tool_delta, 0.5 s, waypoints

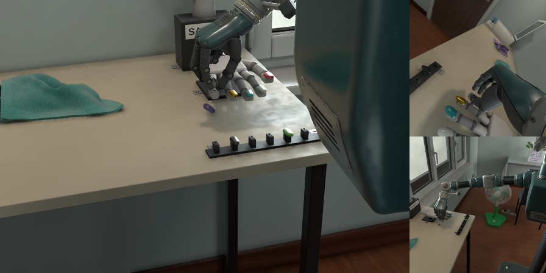R 8 451 1101, -13 99 -1, -93 -13 -35, 8, tips 16 29 123, 21 54 125, 4 50 119, -9 33 67, -20 34 60. Base. Camera 534, -1 46 89, 100 2 0

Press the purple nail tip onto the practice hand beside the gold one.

R517530484481485504496t501502502i500500500m501496498r500500500l501500500 B500500500
